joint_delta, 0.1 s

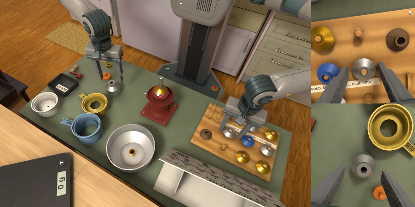R joints 93 39 -98 111 -90 83 -128, 562 -171 92, 0 0 -100, 35 -94 0, 76. L joints 101 62 -120 118 85 -69 56, 504 363 24, 0 0 -100, 1 -100 0, 63. Torso joints 537. Base. Camera 970 275 716, -51 -28 -82, -50 87 2

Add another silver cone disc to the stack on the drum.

L496500499501495503503500 B500500500
